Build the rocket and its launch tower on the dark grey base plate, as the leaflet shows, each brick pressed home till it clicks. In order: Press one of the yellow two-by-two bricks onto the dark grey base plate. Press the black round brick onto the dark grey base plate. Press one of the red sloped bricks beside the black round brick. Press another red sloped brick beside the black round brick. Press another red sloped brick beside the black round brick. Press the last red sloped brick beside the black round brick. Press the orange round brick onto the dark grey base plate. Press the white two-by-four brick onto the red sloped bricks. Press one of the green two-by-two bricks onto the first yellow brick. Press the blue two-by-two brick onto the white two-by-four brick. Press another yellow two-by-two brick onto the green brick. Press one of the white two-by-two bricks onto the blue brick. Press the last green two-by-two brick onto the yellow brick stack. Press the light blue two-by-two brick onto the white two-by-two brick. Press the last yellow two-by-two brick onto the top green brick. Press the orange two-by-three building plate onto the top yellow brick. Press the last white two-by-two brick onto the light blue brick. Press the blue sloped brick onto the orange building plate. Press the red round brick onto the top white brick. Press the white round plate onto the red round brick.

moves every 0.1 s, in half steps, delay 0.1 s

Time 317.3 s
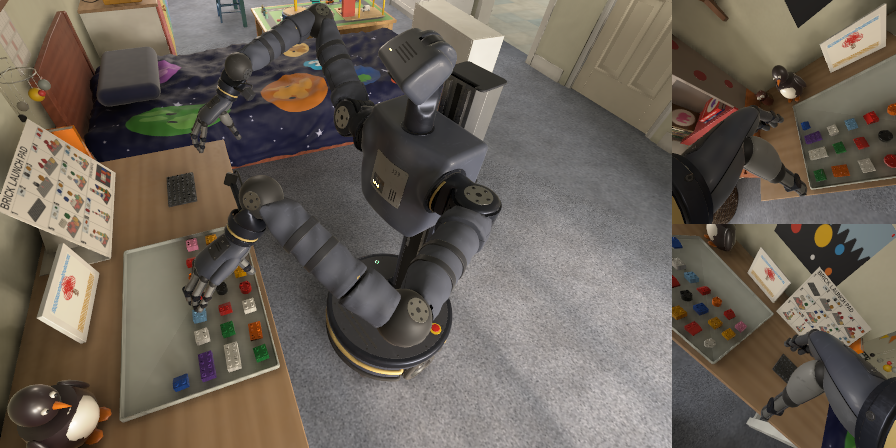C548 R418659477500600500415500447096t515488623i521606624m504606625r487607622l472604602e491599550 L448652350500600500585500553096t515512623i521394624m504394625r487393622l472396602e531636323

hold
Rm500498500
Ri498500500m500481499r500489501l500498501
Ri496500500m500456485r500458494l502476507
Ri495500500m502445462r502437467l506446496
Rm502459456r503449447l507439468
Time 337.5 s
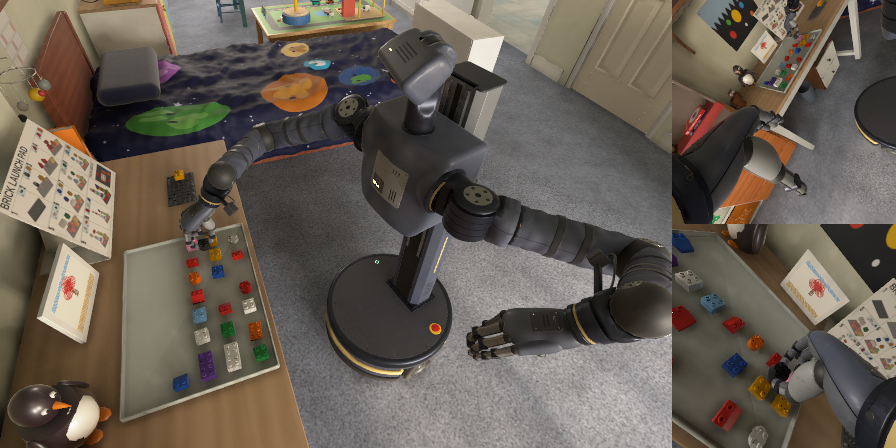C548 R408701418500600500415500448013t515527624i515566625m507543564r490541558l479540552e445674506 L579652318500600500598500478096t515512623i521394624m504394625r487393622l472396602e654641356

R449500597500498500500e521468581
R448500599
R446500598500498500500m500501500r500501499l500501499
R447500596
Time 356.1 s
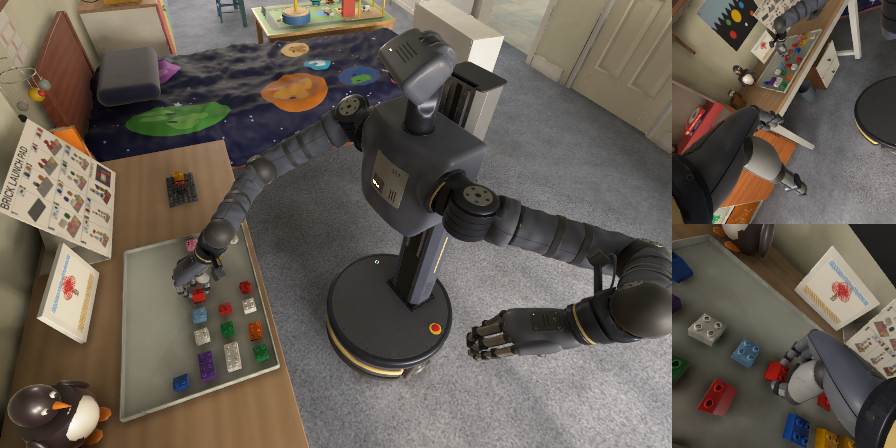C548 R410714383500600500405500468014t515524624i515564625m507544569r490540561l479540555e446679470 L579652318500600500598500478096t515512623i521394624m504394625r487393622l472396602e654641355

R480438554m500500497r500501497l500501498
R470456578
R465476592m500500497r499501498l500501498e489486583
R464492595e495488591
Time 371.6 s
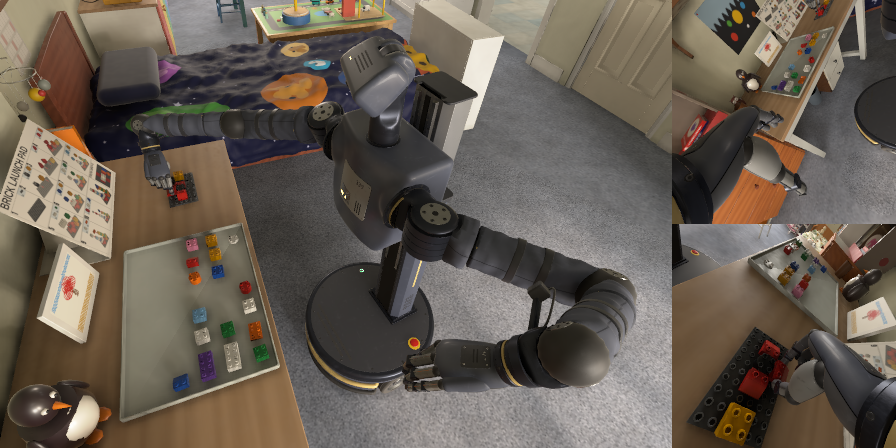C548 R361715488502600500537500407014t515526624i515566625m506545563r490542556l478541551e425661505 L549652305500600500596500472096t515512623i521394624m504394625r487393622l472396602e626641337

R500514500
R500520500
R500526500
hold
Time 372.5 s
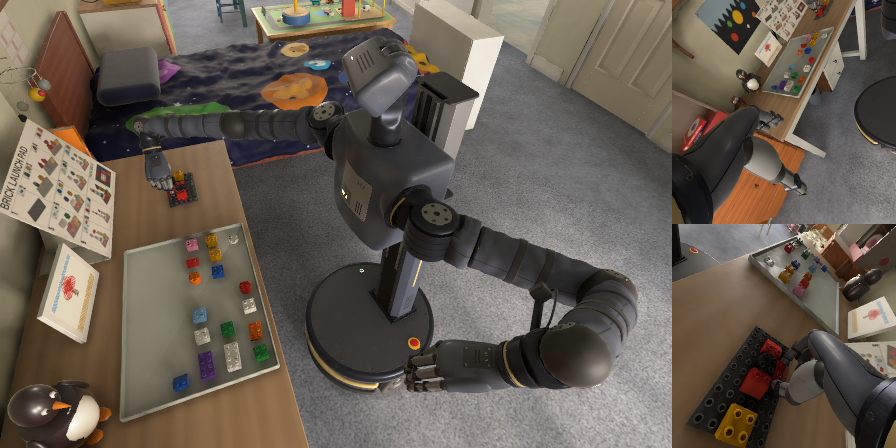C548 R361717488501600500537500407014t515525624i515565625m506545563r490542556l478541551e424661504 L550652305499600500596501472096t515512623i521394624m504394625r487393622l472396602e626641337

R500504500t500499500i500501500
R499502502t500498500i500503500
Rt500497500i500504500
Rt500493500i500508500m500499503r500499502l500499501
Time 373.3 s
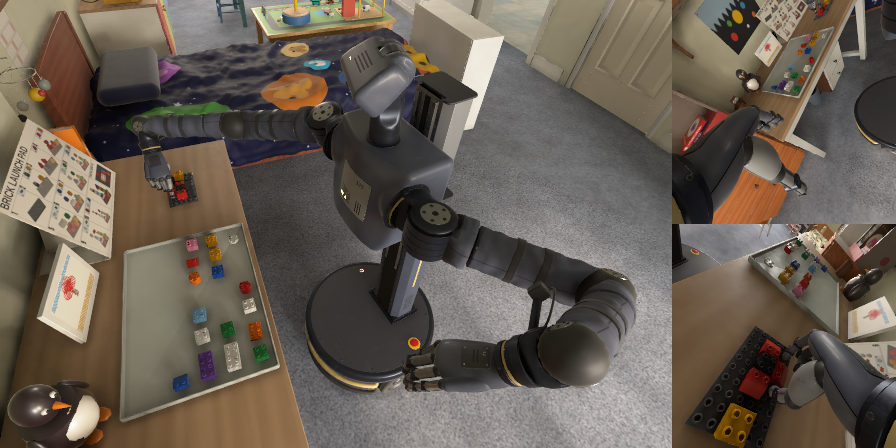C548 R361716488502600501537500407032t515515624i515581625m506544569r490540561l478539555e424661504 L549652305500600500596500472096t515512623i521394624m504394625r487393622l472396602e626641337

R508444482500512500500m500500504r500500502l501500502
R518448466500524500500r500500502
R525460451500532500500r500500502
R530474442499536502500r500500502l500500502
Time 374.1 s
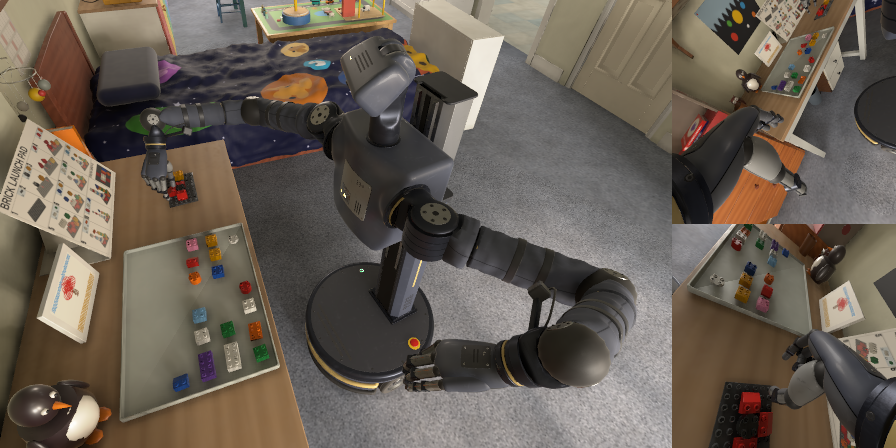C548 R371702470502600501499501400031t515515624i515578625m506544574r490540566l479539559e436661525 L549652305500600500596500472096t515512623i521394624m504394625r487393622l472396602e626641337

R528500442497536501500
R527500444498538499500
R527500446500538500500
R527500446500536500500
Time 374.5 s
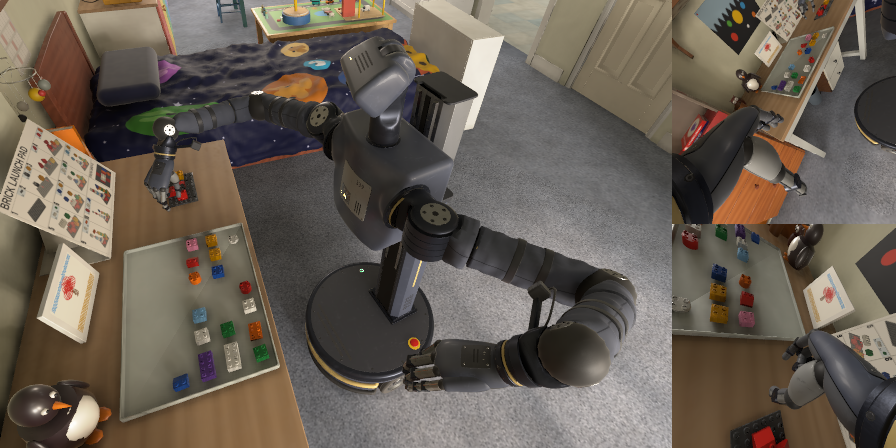C548 R377702457501600500471500404031t515515624i515578625m506544574r490540566l479539560e440660531 L549652305500600500596500472096t515512623i521394624m504394625r487393622l472396602e626641337

R527500446499536502500
R527500446497536501500
R525498445498538499500
R525500445500538500500
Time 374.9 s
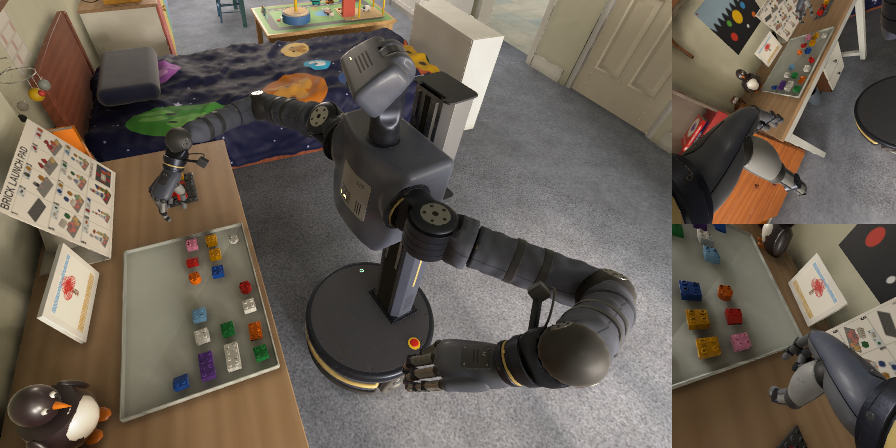C548 R382702445500600500447500415031t515515624i515578625m506544574r490540566l479539560e441660531 L549652305500600500596500472096t515512623i521394624m504394625r487393622l472396602e626641337

R527502444500536500500
R527500444500536500500
R528500442500538500500
R529500440500538500500
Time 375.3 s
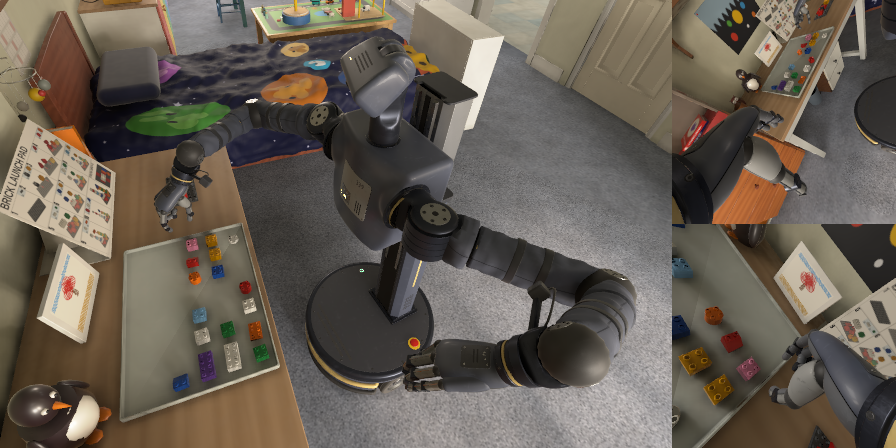C548 R388702433500600500426500433031t515515624i515578625m506544574r490540566l479539560e437664525 L549652305500600500596500472096t515512623i521394624m504394625r487393622l472396602e626641337

R529502438500538500500
R530504436500536500500e468526426
R532512437500536500500
R531520439502534501500
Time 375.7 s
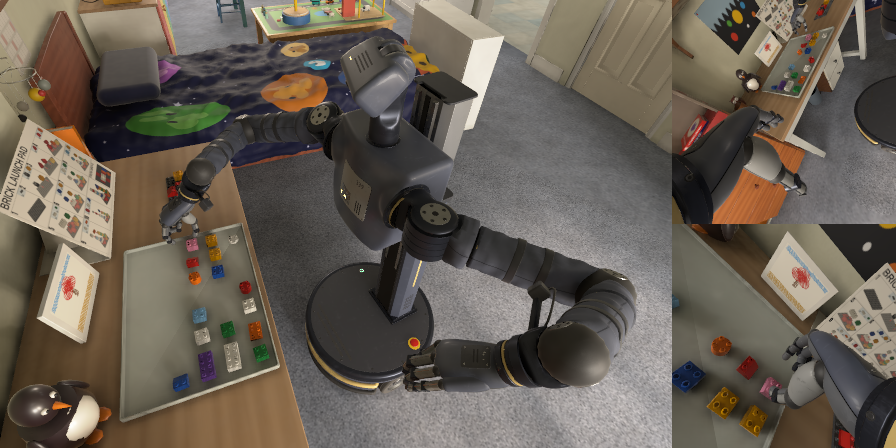C548 R395703420500600499410500456031t515515624i515578625m506544574r490540566l479539560e431670512 L549652305500600500596500472096t515512623i521394624m504394625r487393622l472396602e626641337

R521530456502524501500
R510534478500512500500
R504526493
hold
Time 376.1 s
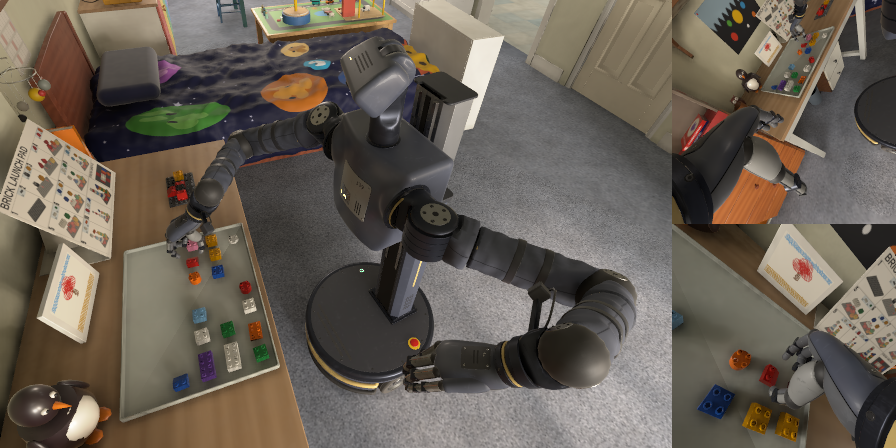C548 R399709412500600500404500470031t515515624i515578625m506544574r490540566l479539560e428676499 L549652305500600500596500472096t515512623i521394624m504394625r487393622l472396602e626641337

hold
hold
R497514501t500505500i500495500
R497526501
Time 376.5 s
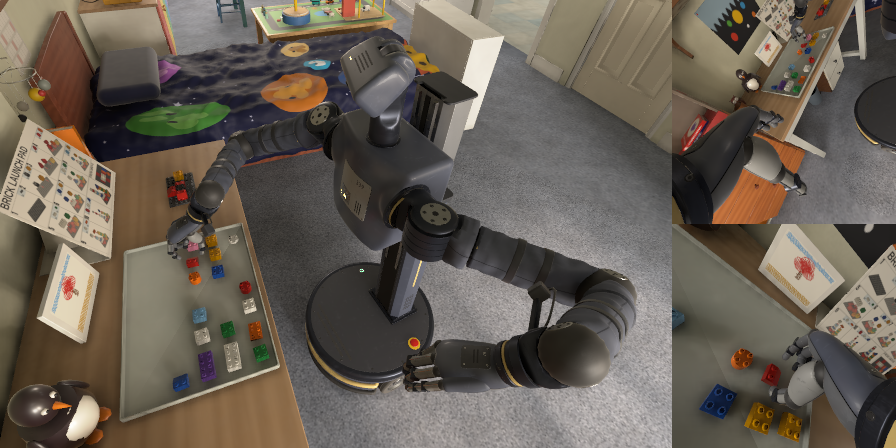C548 R399710412500600500405500470031t515515624i515578625m506544574r490540566l479539560e428677499 L549652305500600500596500472096t515512623i521394624m504394625r487393622l472396602e626641337

R499530502i500495500
R500524500t500503500i500495500
R500518500t500503500i500495500
R500510500i500495500
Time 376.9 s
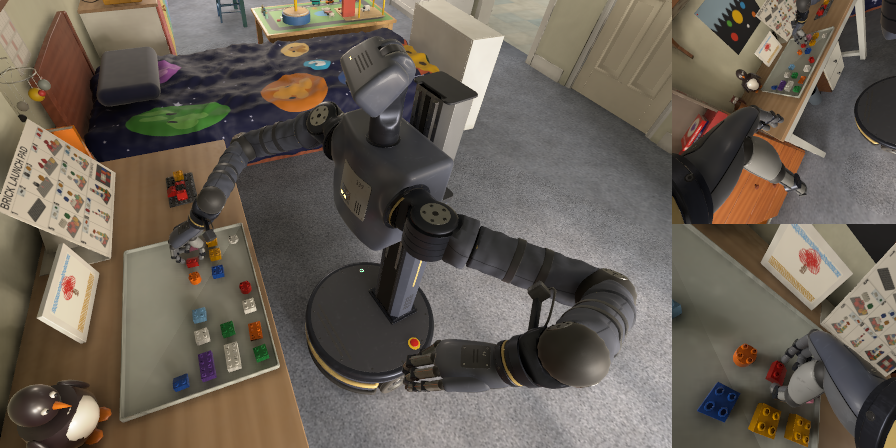C548 R398715412500600500405500470022t515521624i515572625m506544574r490540566l479539560e430679500 L549652305500600500596500472096t515512623i521394624m504394625r487393622l472396602e626641337

Rt500503500i500495500
R500502500t500503500i500495500
Rt500503500i500495500
Rt501505499i501494498
Rt502519495i503481493m500500498r500500498l500500498
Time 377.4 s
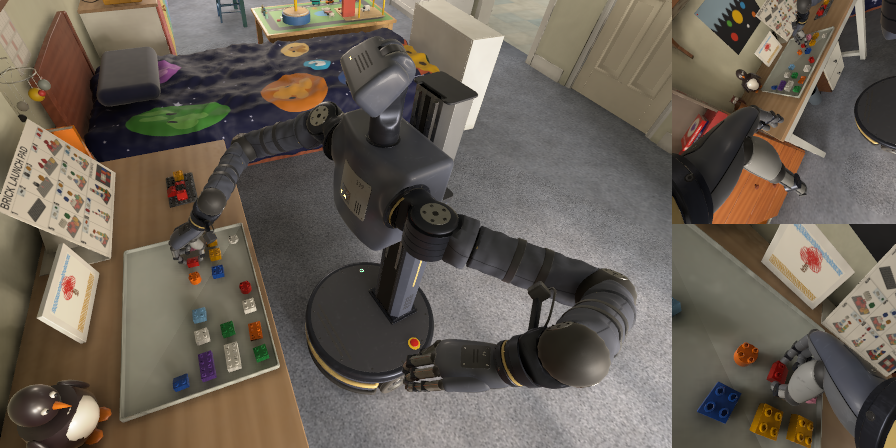C548 R398716412500600500405500470017t515523624i515567626m506544574r490540566l479539560e430680500 L549652305500600500596500472096t515512623i521394624m504394625r487393622l472396602e626641337

Rt503532489i505469487m500500497r500500497l501500497
R500496500t504535487i506467485m500500497
R499476502m500500497r500500497l501501497
R498452506500502500500t505535487m500500497r500500497
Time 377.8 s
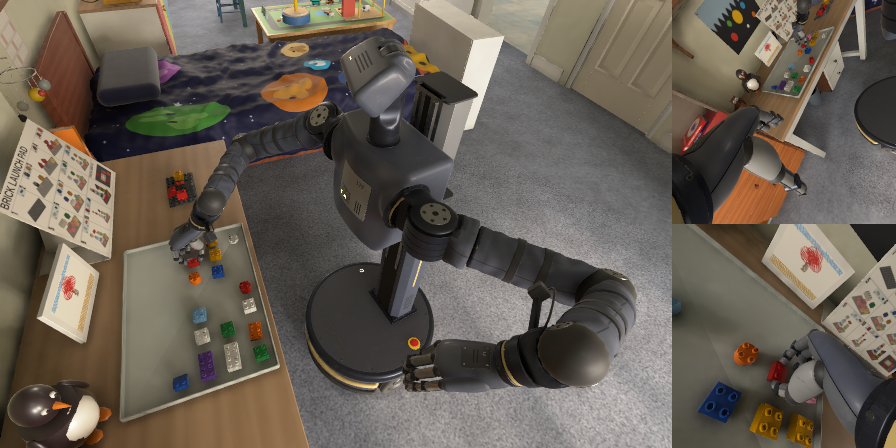C548 R398716412500600500405500470015t514525624i517565625m506544571r490540563l479539557e430680500 L549652305500600500596500472096t515512623i521394624m504394625r487393622l472396602e626641337

R494440525500514500500t505535486m500500497l500500498
R488442549500526500500m500500497r500500497l500500498e494472519
R482458566500534500500e499472529
R480478571501536498500m500500497r500501497l500501498
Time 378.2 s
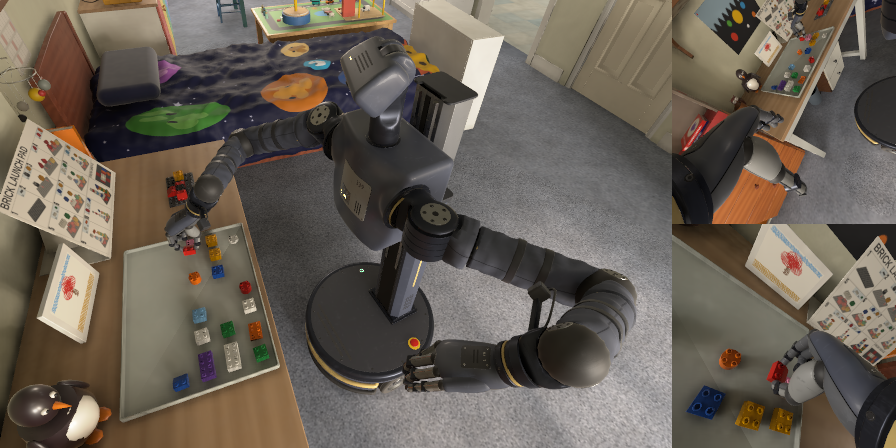C548 R397705417500600500402500480014t515525624i515565625m507544568r490540560l479540554e428675502 L549652305500600500596500472096t515512623i521394624m504394625r487393622l472396602e626641337

R480490571501536498500
R481496570500536500500m500500497l500501498
R482500568502536501500m500501498r499501499
R482500568502536501500
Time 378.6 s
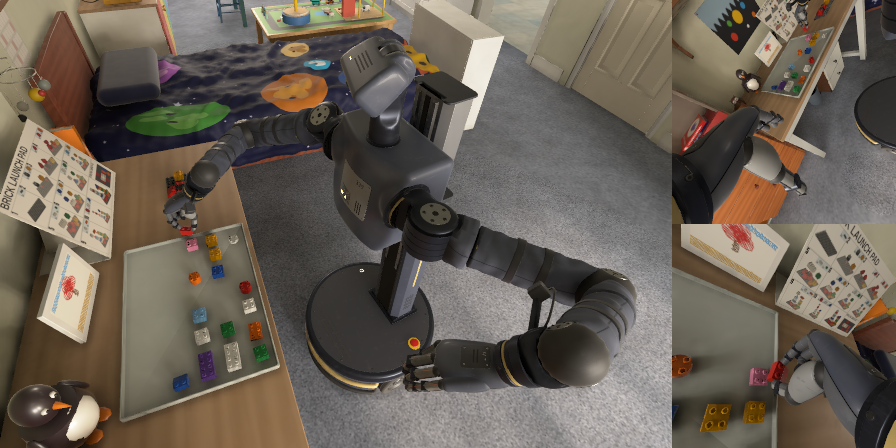C548 R393702433500600499400500507014t515525624i515565625m507544564r490541557l479541552e430672509 L549652305500600500596500472096t515512623i521394624m504394625r487393622l472396602e626641337

R482500568500536500500
R482500566500536500500r500501499l500501499
R483500564501536498500
R483500562501536498500e508486522
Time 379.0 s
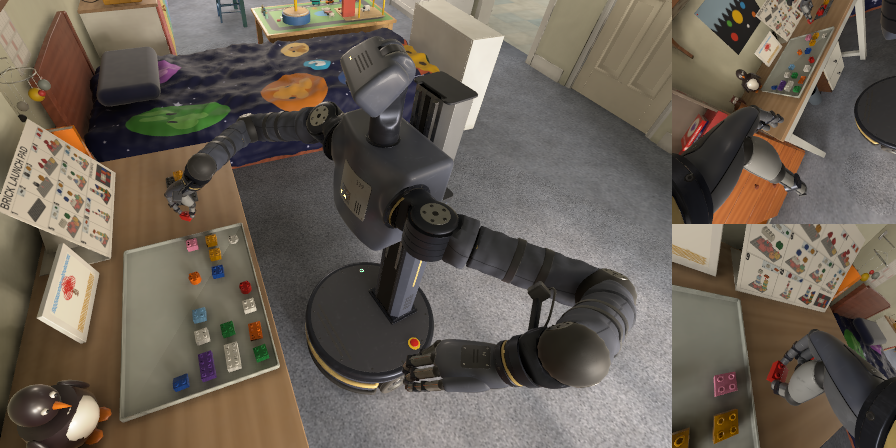C548 R389702447500600499406500534015t515525624i515565625m507545563r490542557l478541551e433671516 L549652305500600500596500472096t515512623i521394624m504394625r487393622l472396602e626641337

R483500564502536501500
R482500566502536501500
R482500566500536500500
R482500566500536500500
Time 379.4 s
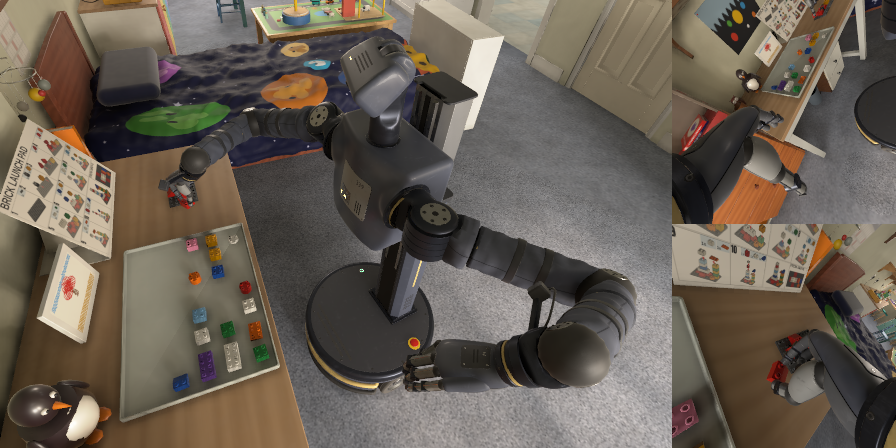C548 R385702461500600500418500558015t515525624i515565625m507545563r490542556l478542550e435668521 L549652305500600500596500472096t515512623i521394624m504394625r487393622l472396602e626641337

R482500566500536500500
R482500568500536500500
R480502571502536501500
R479506575502536501500
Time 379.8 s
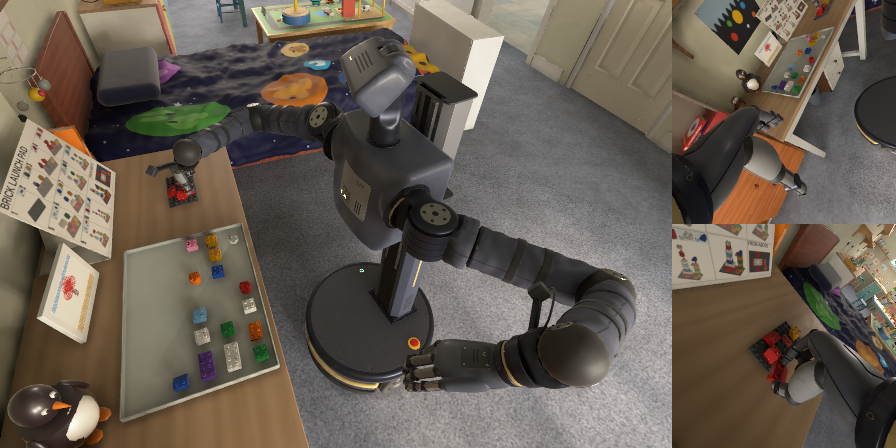C548 R381702476500600499437501578015t515525624i515565625m507545563r490542556l478542550e438667525 L549652305500600500596500472096t515512623i521394624m504394625r487393622l472396602e626641337

R480516573500534500500
R482524566500530500500e509488516
R490532543500520500500e506496508
R495532521500510500500
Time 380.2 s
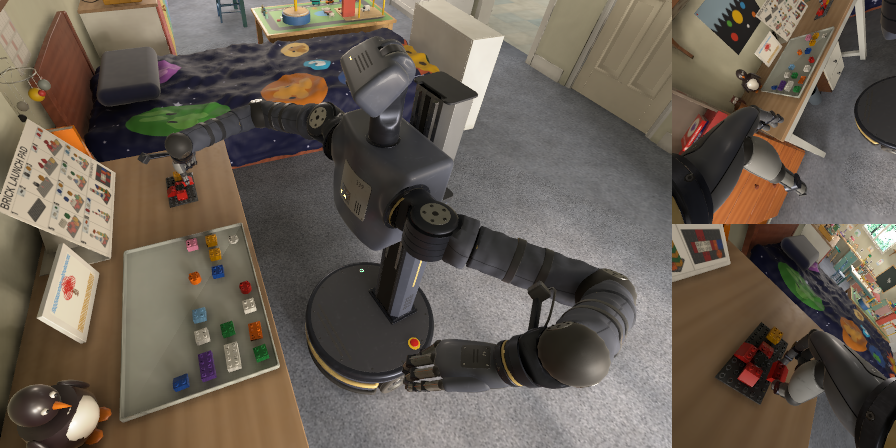C548 R376705491500600499459501591015t515525624i515565625m507545563r490542556l478542550e440665528 L549652305500600500596500472096t515512623i521394624m504394625r487393622l472396602e626641337

R498522506
hold
R500500500502500501500
hold
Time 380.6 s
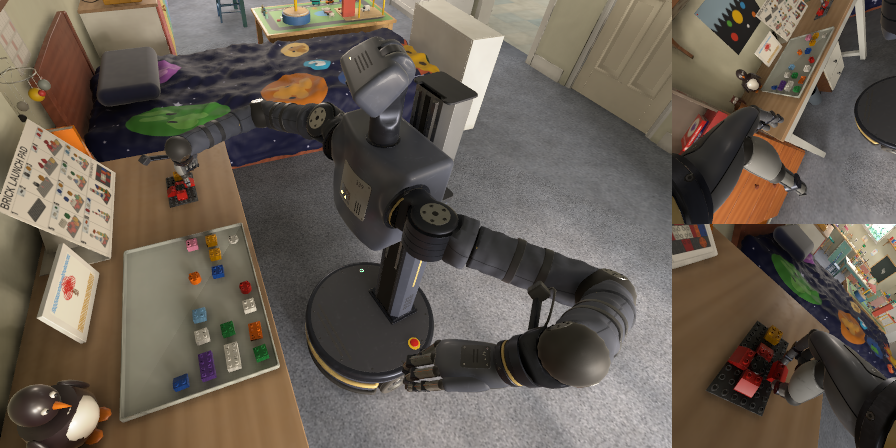C548 R375710494500600499463501593015t515525624i515565625m507545563r490542556l478542550e441666529 L549652305500600500596500472096t515512623i521394624m504394625r487393622l472396602e626641337

hold
R499510502498500499500
R499522504496500501500
R497524503
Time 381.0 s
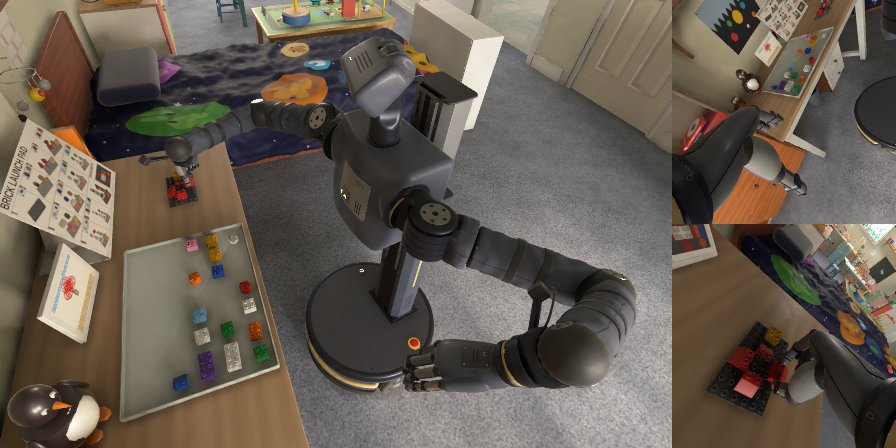C548 R375710494500600499463501593015t515525624i515565625m507545563r490542556l478542550e441666529 L549652305500600500596500472096t515512623i521394624m504394625r487393622l472396602e626641337

R496520501
R496516499
R498512499
R500512500
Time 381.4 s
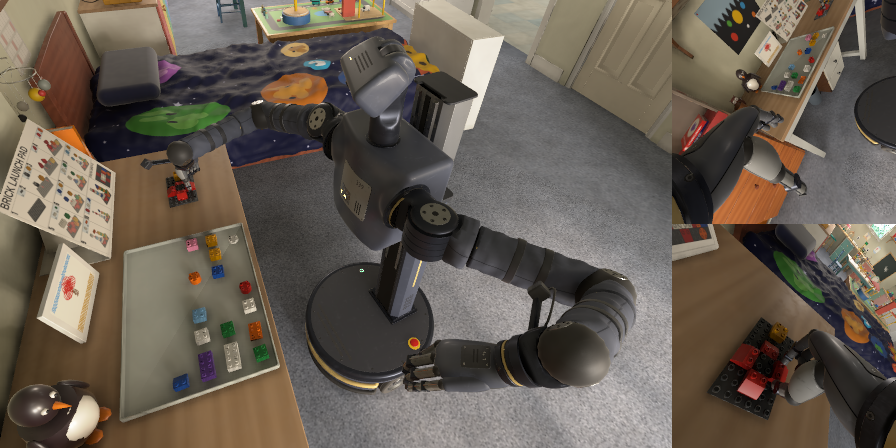C548 R375715494500600498463502593015t515525624i515565625m507545563r490542556l478542550e441667529 L549652305500600500596500472096t515512623i521394624m504394625r487393622l472396602e626641337

R502514501
R500520500
R500524500
R500522500
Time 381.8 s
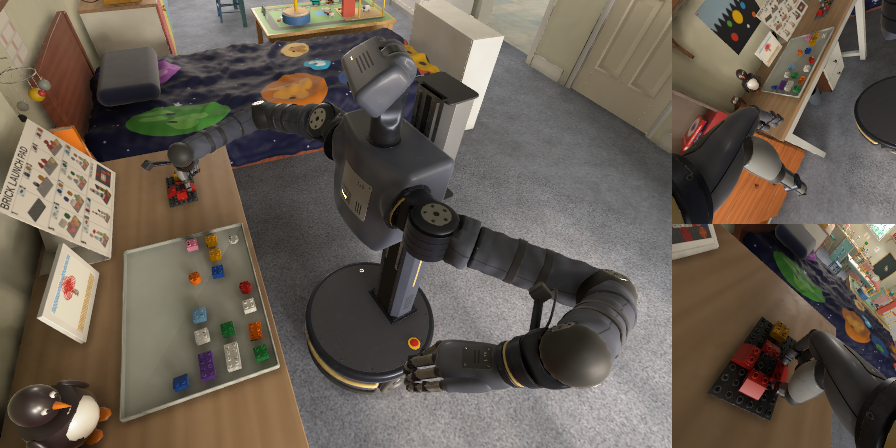C548 R375716494499600498463501593015t515525624i515565625m507545563r490542556l478542550e441668529 L550652305500600500596501472096t515512623i521394624m504394625r487393622l472396602e626641337

hold
R500520500501500498500
hold
R500518500t503527491i505475490r500501500
R500512500t501509498i502491498
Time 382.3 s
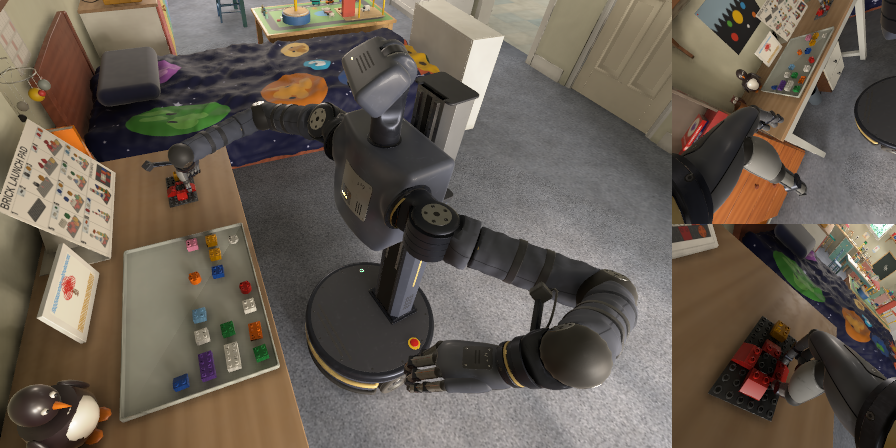C548 R375717494498600498463501593015t515525624i515565625m507545563r490542556l478542550e441668529 L550652305499600500596501472096t515512623i521394624m504394625r487393622l472396602e626641337

R500508500t500499500i499501500r500499500
R498504499t498498500i497502500r500499500
R500502500t499497500i499503500
Rt500497500i499504500
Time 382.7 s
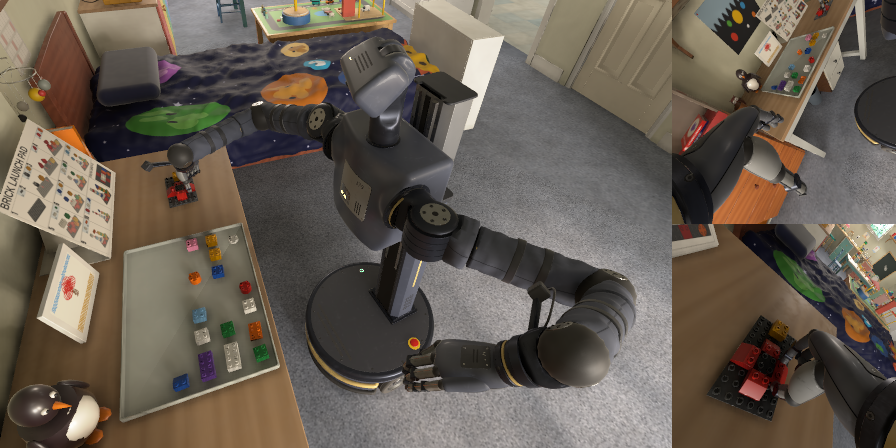C548 R374717494499600498463501593019t515522624i516567625m507545563r490542556l478542550e441668529 L549652305500600500596500472096t515512623i521394624m504394625r487393622l472396602e626641337

Rt500491500i499512500m500499505r500499502l501498502
R500498500t500493500i499514500m500498507r500499506l501498505
R500494500t500496500i499510500m500498508r500499505l500499504
R501470498i500502500m500500506l500499506
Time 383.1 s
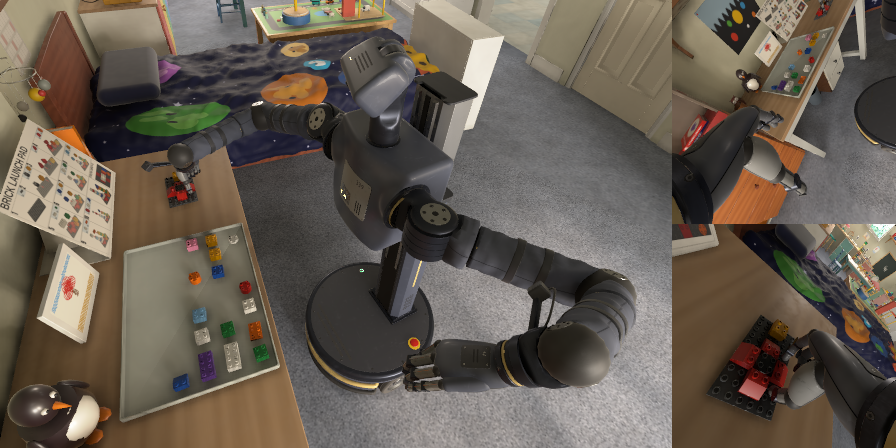C548 R375717494500600498463501593031t515515624i515579625m507543569r490541560l479540554e441668529 L549652305500600500596500472096t515512623i521394624m504394625r487393622l472396602e626641337

R502450494500498500500i500498500r500500502
R505446485500486500500m499501502r500500502l501499504
R508454475500470500500r500500502
R510466465500464500500m500500501r500500502
